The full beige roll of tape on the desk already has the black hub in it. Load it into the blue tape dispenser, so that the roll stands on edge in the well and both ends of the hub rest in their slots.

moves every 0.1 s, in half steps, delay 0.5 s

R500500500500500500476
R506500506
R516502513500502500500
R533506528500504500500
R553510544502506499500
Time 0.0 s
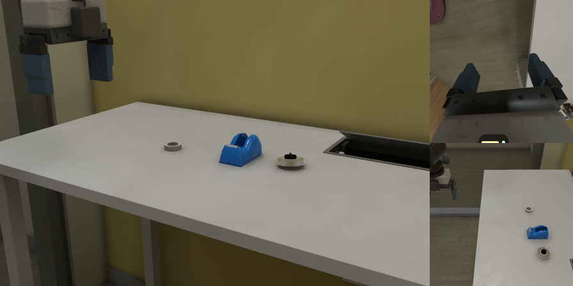C517 R453531417500600500554500584094e349400333

R572514558503510501500
R584516569503514501500
R591520577503518501500
R595520579504520499500
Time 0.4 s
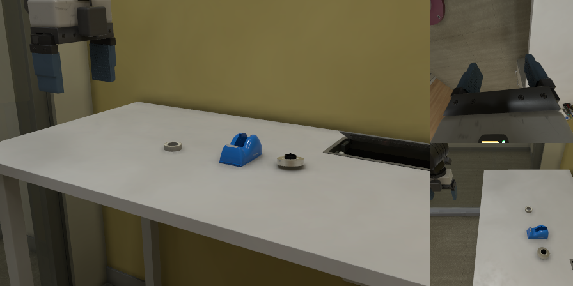C517 R455531419500600500555500583075e350401334

R598524579504522499500
R598526579504524499500
R594530577506526498500
R589530573507528500500
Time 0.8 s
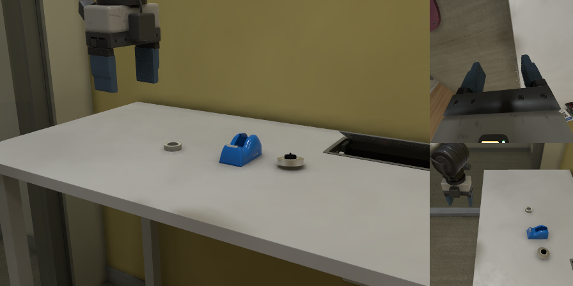C517 R471534433500600502562499578070e361410343

R585532571507530500500
R580534567507532500500
R576536565507532500500
R572536558507530503500
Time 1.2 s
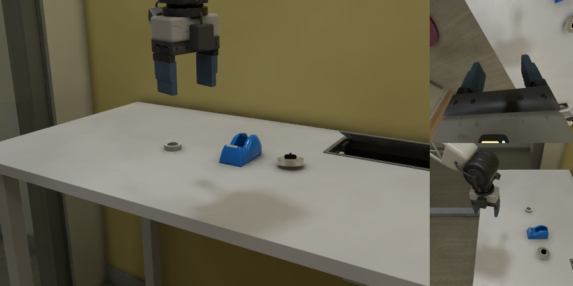C517 R495540452500600505576497565070e381432358

R567540554507530503500
R563540552508532502500
R559544550508532502500
R559548545508532504500
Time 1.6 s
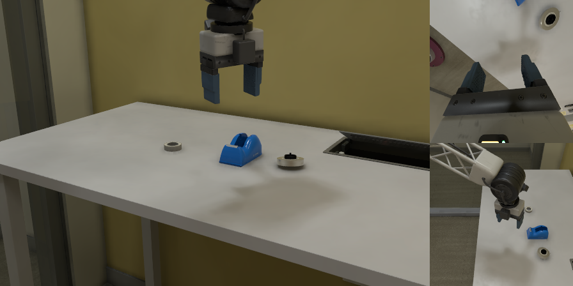C517 R512547466501600509589495545070e394453368

R555554543508532504500e541634526
R547562539508532504500e533646521
R537562531508528504500e528632517
R528560520507520503500e520596513
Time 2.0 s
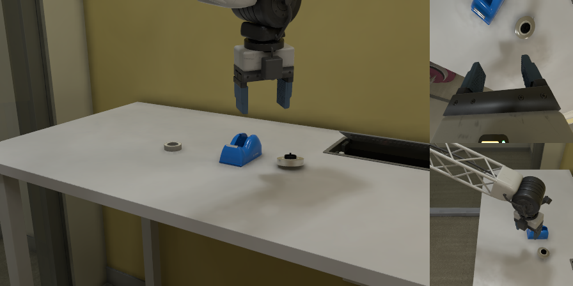C517 R524555477501599514596496526070e402470374

R516550513503510501500e513558508
R506534506e506530506
R503520501500502500500
R502508499
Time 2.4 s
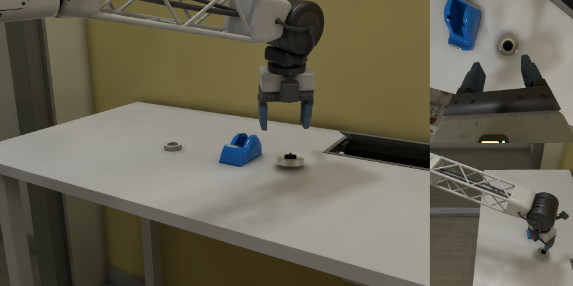C517 R535566486501598518600499503070e411498380

hold
hold
R499506503
R501516504500498500500
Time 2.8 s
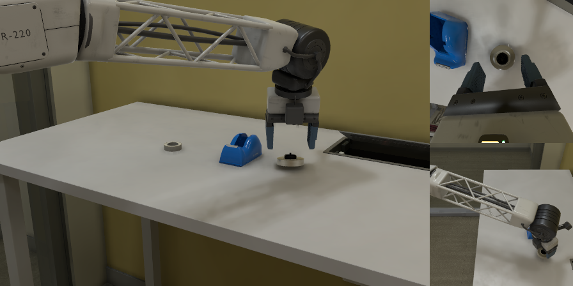C517 R538576488501598520600500496070e414514382

R502526506503496501500
R502528506
R501528504500498500500
R501524502500500500489
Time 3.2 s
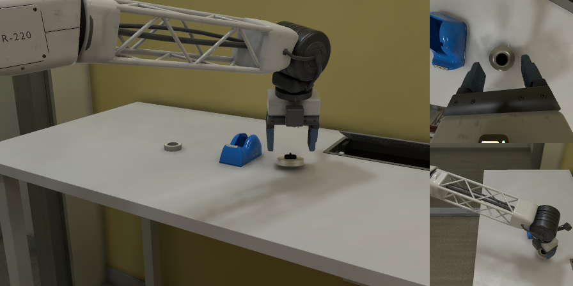C517 R538577488501598520600500496070e414514382

R502518499500500500500
R500510500
hold
R500500500500500500483
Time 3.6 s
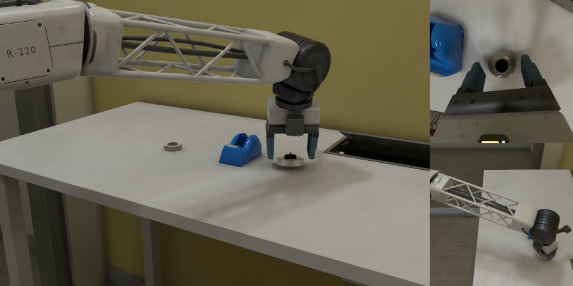C517 R538582489500598521600500498070e415518382

hold
hold
hold
hold
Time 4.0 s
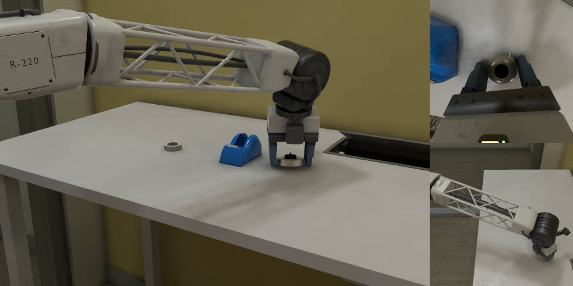C517 R538585489500598521600500498059e415521383

hold
R497494492500488500500
R493488483500470500500
R491484475500448500500
R486490468500430500500
R486494464500420500500
R485496462498418501500
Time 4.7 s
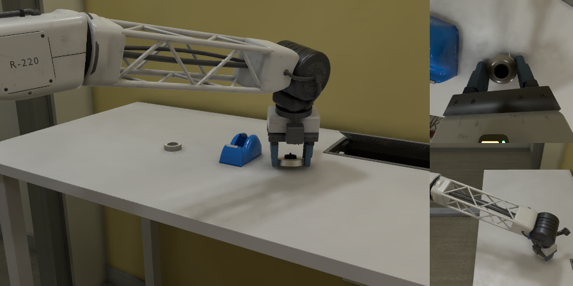C517 R538585489500598521600500499053e415520382

R485502462498418501500
R487502463501418502500
R491506465501422502500
R491508468498432501500
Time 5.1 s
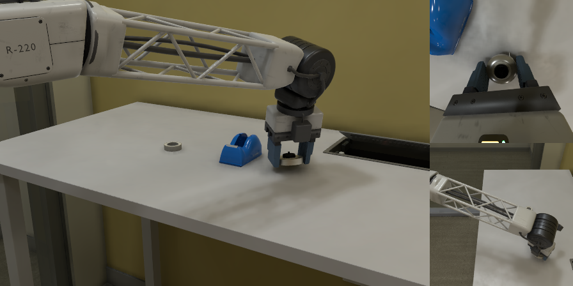C517 R536583483492598519591500540053e416514379

R492510477500450500500
R496508486500468500510
R498506494500484500508
R499502498
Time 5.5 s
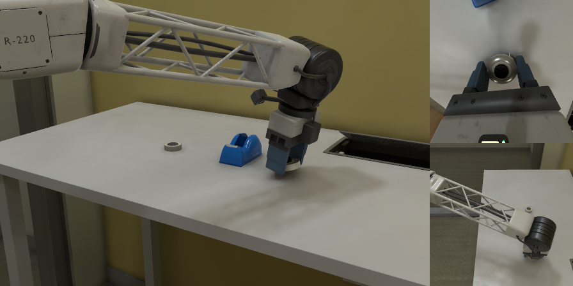C517 R533583476483598512558500582053e417513378

hold
hold
hold
R500500500498500497509
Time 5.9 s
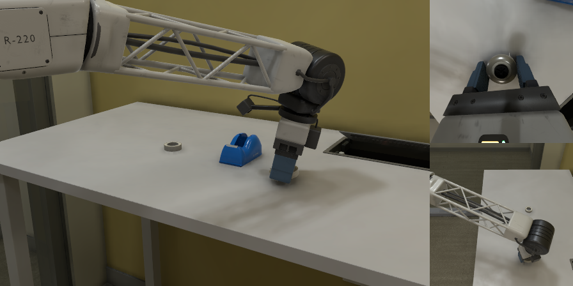C517 R531585471479598504520500598053e417513377

R498496501496500483500e482442502
R494492502495498467500e464394504
R491492501491498453500e449366507
R488498500488498446500e444372510
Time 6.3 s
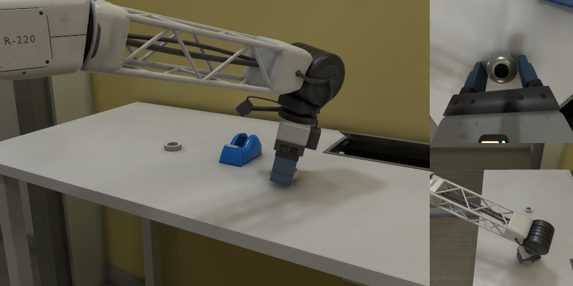C517 R531585470479598504520500598061e417513377

R488500503491498451500
R491500501494498461500
R494502502496498479500
hold
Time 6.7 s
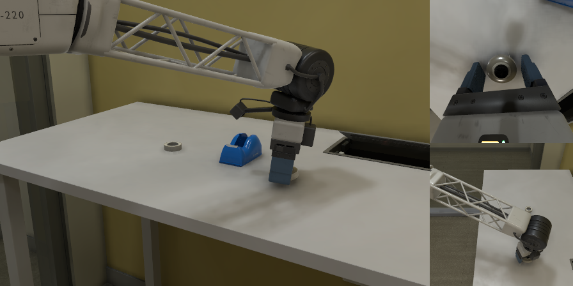C517 R531584471495600501519500598070e410494378

R500500500
hold
hold
R502502499499504498500
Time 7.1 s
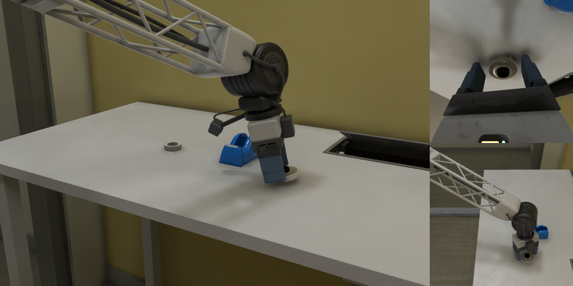C517 R529584471525597496518500598070e403481379

R500504500499506498489
R498506501
R500506500500502500500
hold
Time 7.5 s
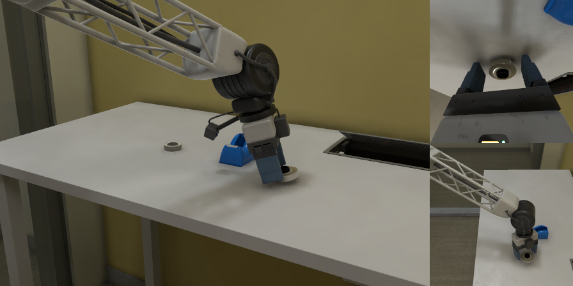C517 R528584471528596495517500598070e402480380

R500502500500502500479
hold
hold
hold
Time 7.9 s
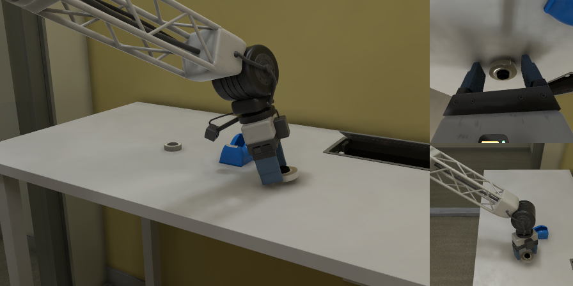C517 R528585471529596494520500598070e402480380

hold
R500488500
R499474503497496499500
R496458505489482498500
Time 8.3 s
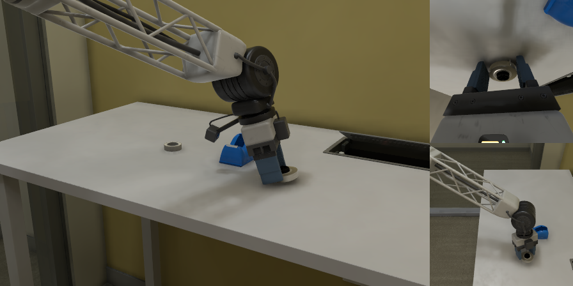C517 R528585471529596494521500598053e402481380

R493450507478464495500
R491446511465448494500
R488450515456440495500
R489458519452436496500
R490462521450434497500
R489468524446436497500
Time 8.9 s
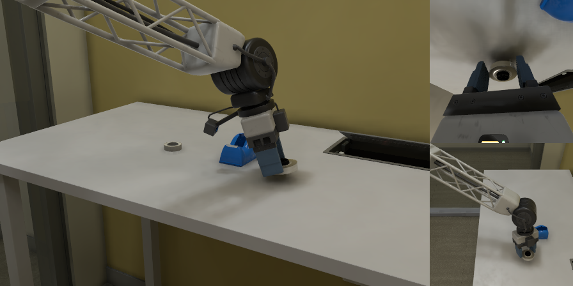C517 R528581471530595492515504599053e401479380

R490470525442438500500
R489476527441440501500
R488478529439442502500
R489480531436446501500
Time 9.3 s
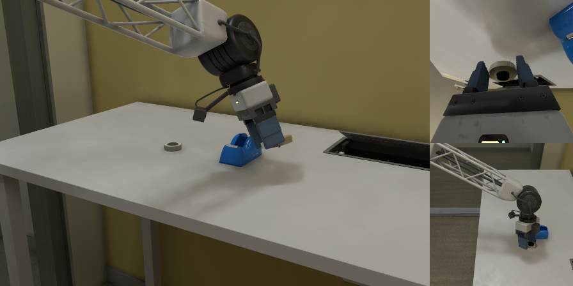C517 R526569475541588477469537587053e396476386

R490482535435448502500
R489484538433452503500
R489488538431456505500
R486490540428460504500
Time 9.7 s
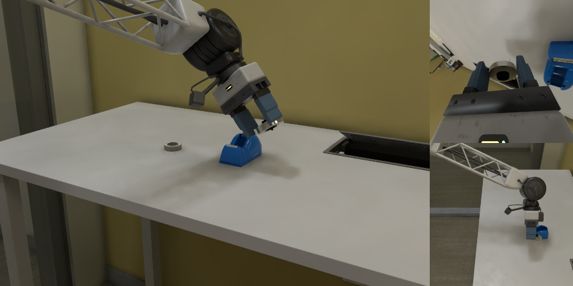C517 R523563481555576464437566542053e391479392

R488496539428464504500
R488500539431470505500
R488504537433476503500
R490508533437480503500
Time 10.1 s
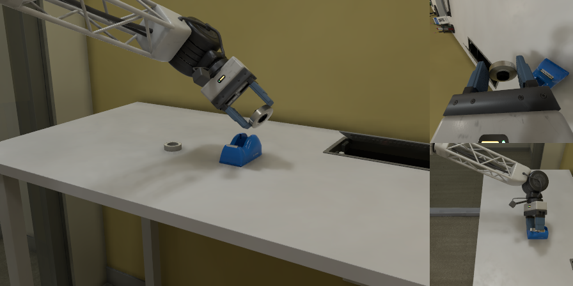C517 R521559487567559455430570488053e388484398

R491512530445484503500
R492516524453490502500
R495516518464494500500
R497518509478496500500
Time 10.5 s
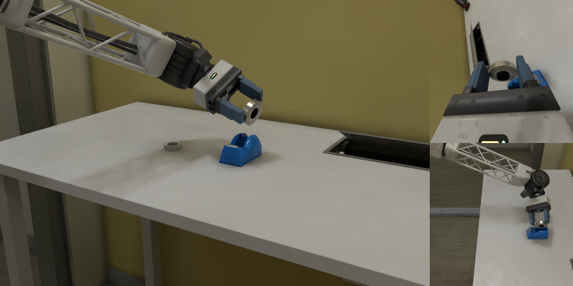C517 R518558496578537450438547438053e385493405

R499514506
R501510502
hold
hold
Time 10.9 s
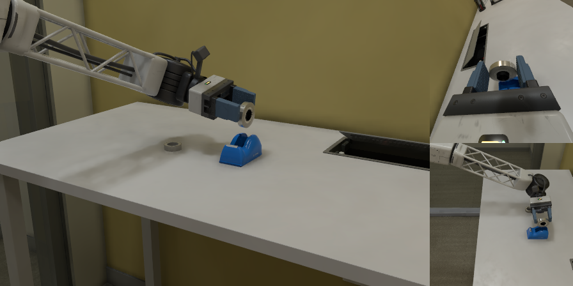C517 R516560502584517448446515417053e383504410

hold
hold
R502504499
R502508499
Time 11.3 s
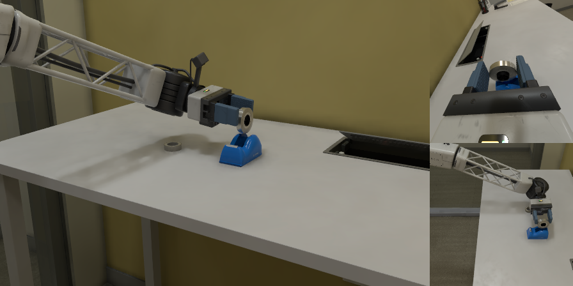C517 R516563504585512448447507415053e383508412

R502512496499500503500
R503512498
R503510498
R502510499
R500510500
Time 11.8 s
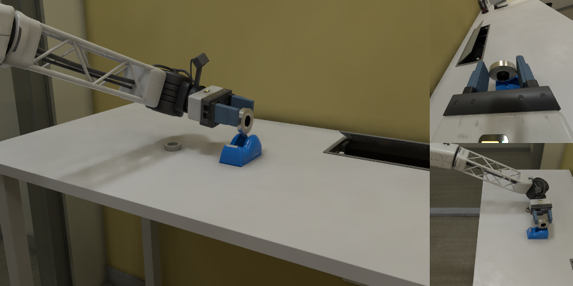C517 R516564504585512448447507415053e384509412

R500512500
R500510500
R500510500
R500510500
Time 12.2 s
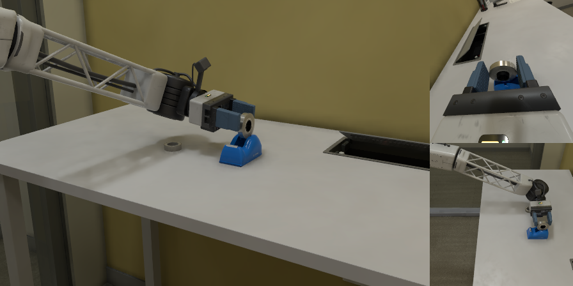C517 R517566503585513448447506415053e384510411

R500510500
R500510500
R500512500
R500510500
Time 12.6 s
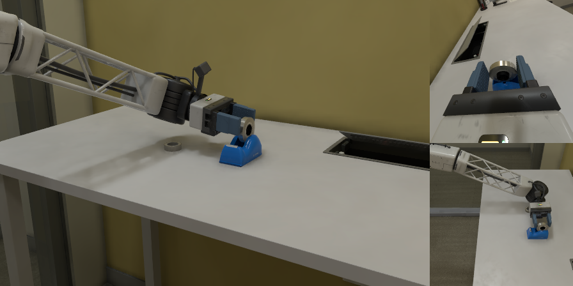C517 R517568503585513448447506415053e384511412

R500510500
R500510500
R500510500
hold
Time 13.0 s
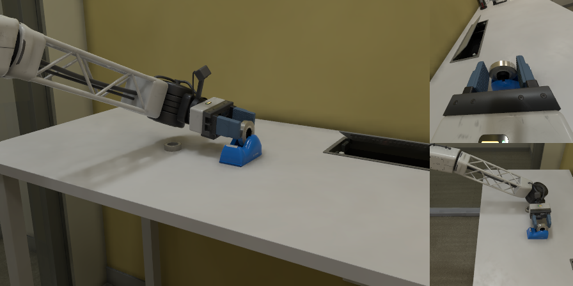C517 R517570503585513448447506415053e384513412

hold
hold
R500500500
R500500500500500500510
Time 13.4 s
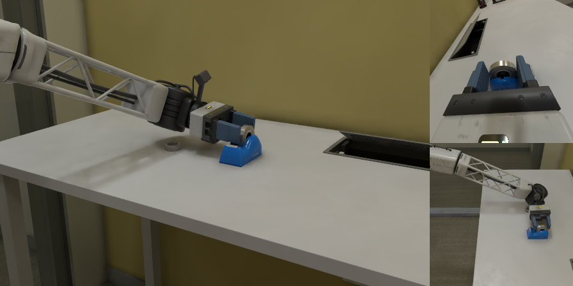C517 R517573503585513448447506415053e385515412

R500500500500500500507
hold
hold
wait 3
R497490502
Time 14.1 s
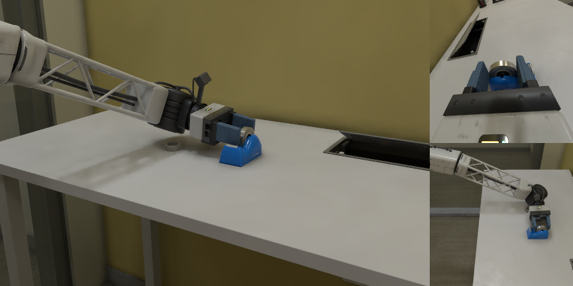C517 R517573503585513448447506415053e385515412

R493478504500500500512
R485458510
R474444515500500500516
R464430521
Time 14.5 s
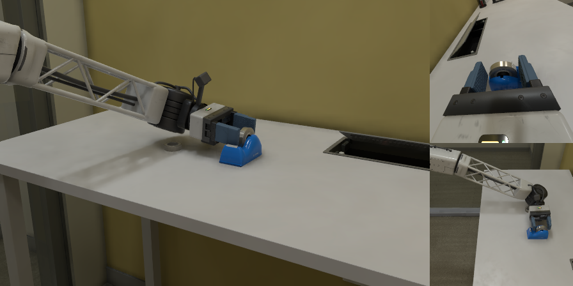C517 R517573503585513448447506415060e385515412

R460426526
R465440523
R477458515
R487482506
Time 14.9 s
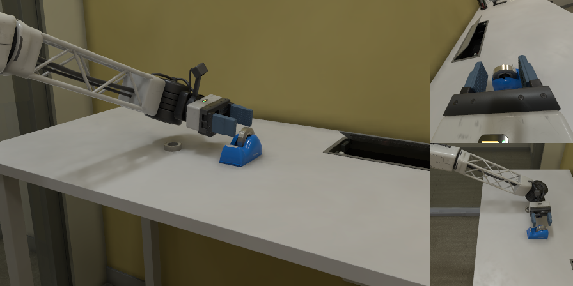C517 R513565505585513448447506415064e382509412

R495492503
hold
R500500500
hold
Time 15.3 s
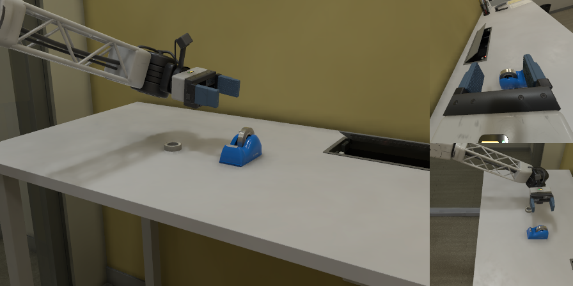C517 R507553509585513448447506415076e378501413

R500500500
hold
hold
hold
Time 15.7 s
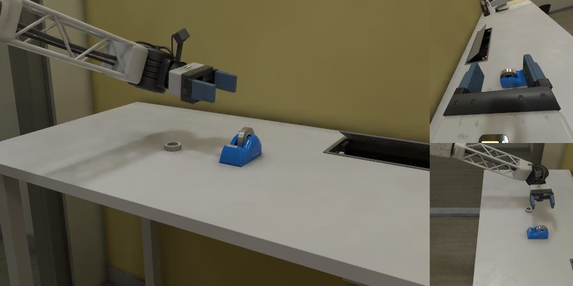C517 R506551510585513448447506415076e377500413

hold
hold
hold
hold
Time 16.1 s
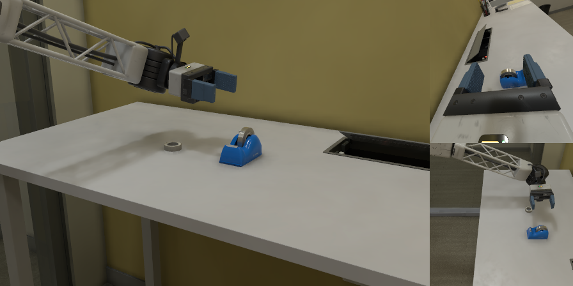C517 R506551510585513448447506415076e377500413

hold
hold
hold
hold
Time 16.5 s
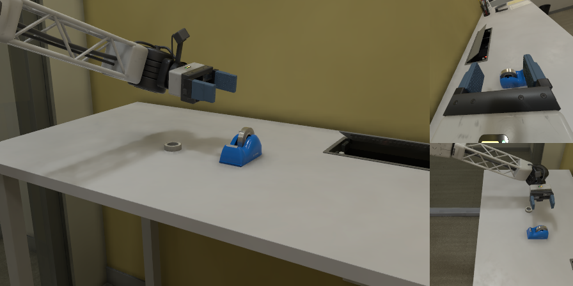C517 R506551510585513448447506415076e377500413

done
